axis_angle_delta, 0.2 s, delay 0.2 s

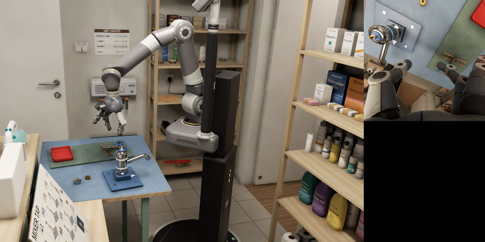R 370 304 213, 0 -5 -100, 94 -33 2, 63, tips 0 -44 175, 30 123 158, 0 42 177, -30 126 156. Base. Camera -563 1661 834, 37 -87 -33, -91 -40 5

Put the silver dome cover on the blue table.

position: -7.2 6.6 0.8; rotation: 0.10 0.00 0.99 19.0; gripper: 6.3; thumb: 0.0 0.0 0.0; index: 0.0 0.2 -0.2; middle: 0.0 0.0 0.0; ring: 0.0 -0.1 0.1
base: 0.0 0.0 0.0
